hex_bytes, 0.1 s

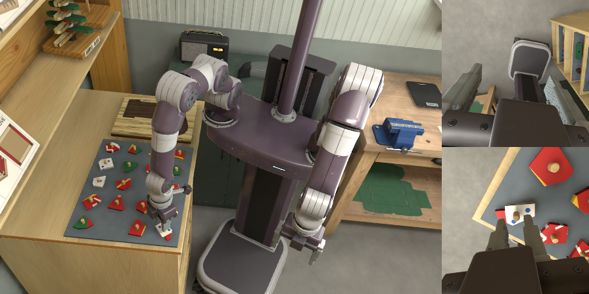R -112 1057 660, 0 100 -1, -65 1 76, 25. L 265 892 489, 0 100 0, -89 0 45, 94. Base. Camera 1127, 5 72 69, 100 -7 0

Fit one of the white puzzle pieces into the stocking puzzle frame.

7EA802886800800800BAF800800800800800800000800800800
